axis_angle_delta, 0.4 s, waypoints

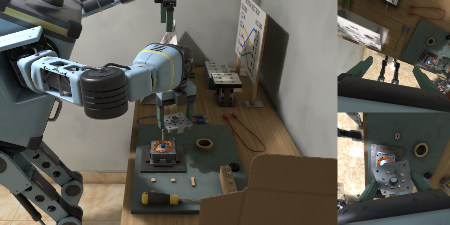R 451 -300 167, 1 0 -100, 98 21 1, 83. L 482 46 375, 0 0 -100, 0 -100 0, 110. Base. Camera 233 -1248 734, 18 86 -48, 98 -19 3

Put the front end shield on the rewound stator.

right position: -3.4 0.9 -3.0; rotation: 0.03 0.03 -1.00 20.6; gripper: 7.3
left position: 0.0 0.0 0.0
base: 0.0 0.0 0.0
